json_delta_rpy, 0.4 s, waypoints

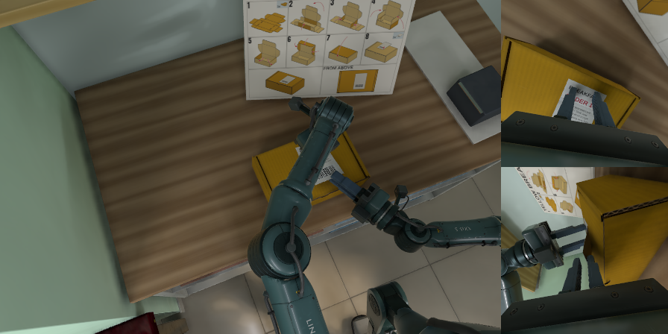R 493 -2 921, 89 45 -10, -9 -3 -100, 13. L 593 15 908, 10 1 -99, 24 -97 1, 30. Base. Camera 305 291 1793, 31 -12 -94, -35 -94 0

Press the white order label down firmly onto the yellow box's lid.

{"right": {"position": {"x": -30.2, "y": -31.6, "z": 14.2}, "rotation": {"roll": 0.0, "pitch": 0.6, "yaw": -0.1}}, "left": {"position": {"x": 0.0, "y": 0.1, "z": -3.7}, "rotation": {"roll": -0.1, "pitch": 0.1, "yaw": 0.0}}, "base": {"forward": -0.1, "left": 0.3, "turn_left": 0.0}}
